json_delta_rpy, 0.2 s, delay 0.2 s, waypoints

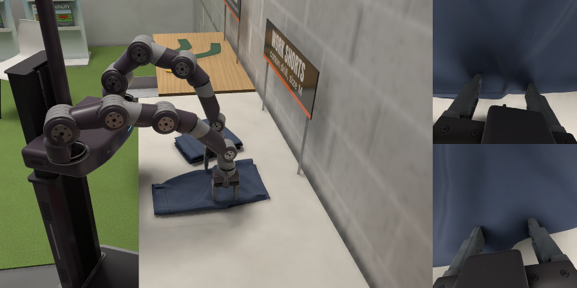R 534 69 828, 0 0 -100, 92 40 0, 73. L 447 256 828, -1 0 -100, -92 -40 1, 72. Base. Camera 780 -1119 1857, -20 82 -54, 97 25 2

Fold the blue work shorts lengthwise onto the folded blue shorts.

{"right": {"position": {"x": 0.1, "y": 0.3, "z": -1.8}, "rotation": {"roll": 0.1, "pitch": -0.7, "yaw": 0.0}, "grip": 0.74}, "left": {"position": {"x": 0.2, "y": -0.8, "z": -1.9}, "rotation": {"roll": 0.1, "pitch": 0.0, "yaw": 0.4}}, "base": {"forward": 0.0, "left": 0.1, "turn_left": 0.0}}
